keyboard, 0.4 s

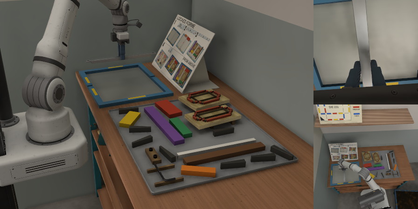R -167 551 1674, -1 100 -1, 36 -1 -93, 20. Base. Camera 692, 0 43 90, 100 1 0

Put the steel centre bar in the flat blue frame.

> a1 f67 w1 x9
